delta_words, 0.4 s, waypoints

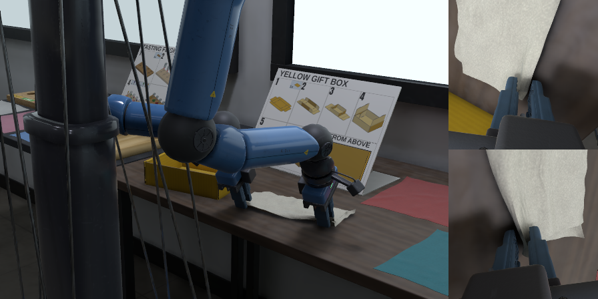R 231 532 1237, 22 90 38, 44 -44 78, 16. L 49 531 1341, 22 90 38, -44 44 -78, 16. Base. Camera 553, 0 29 96, 100 -1 0

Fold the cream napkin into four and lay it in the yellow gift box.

R left 5 up 26 near 9 tipnear 3 cw 1 tipleft 2 open 10 L left 5 up 26 near 8 tipnear 3 tipleft 2 open 10 B500500500
